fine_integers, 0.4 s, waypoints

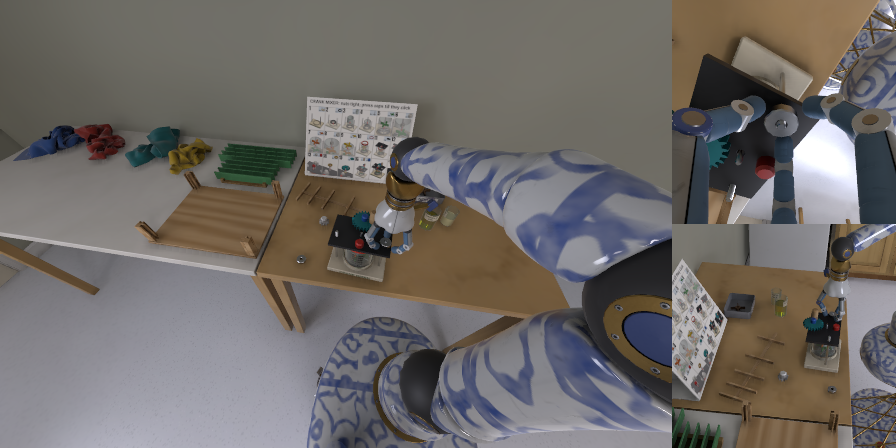R 362 66 143, 0 1 -100, -99 14 0, 37, tips 0 -27 147, 23 13 147, -23 13 147. Base. Camera 16 159 624, 63 7 -77, 11 -99 0
36223,6620,14333,-20638,23649,71,3686,0,-2657,14682,2293,1306,14671,-2281,1315,14651,0,0,0

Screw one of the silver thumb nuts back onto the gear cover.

36224,6626,14413,-20750,23555,77,2681,0,-2057,14682,1780,1052,14673,-1881,1115,14651,-15,12,-1
